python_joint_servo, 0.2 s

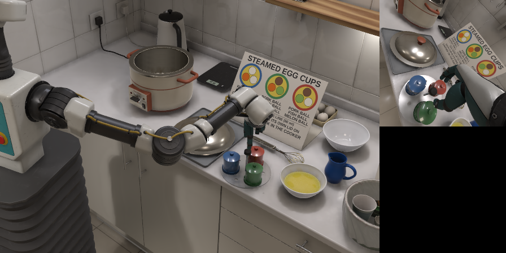R joints 24 71 65 90 -78 -46, 417 -646 147, 0 0 -100, 93 38 0, 54, tips 15 12 124, 24 81 126, 6 81 125, -10 40 66, -21 39 60. Torso joints 407. Base. Camera -952 -1046 1236, 73 34 -59, 42 -91 0
arm.servo_j([0.416, 1.246, 1.138, 1.570, -1.356, -0.801])
arm.gripper.move(0.054)
arm.move_thumb(0.015, 0.012, 0.124)
arm.move_index(0.024, 0.081, 0.126)
arm.move_middle(0.006, 0.081, 0.125)
arm.move_ring(-0.010, 0.040, 0.066)
arm.move_little(-0.021, 0.039, 0.060)
torso.move(0.407)
base.move(0.000, 0.000, 0.000)

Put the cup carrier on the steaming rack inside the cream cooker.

arm.servo_j([0.406, 1.250, 1.144, 1.576, -1.349, -0.798])
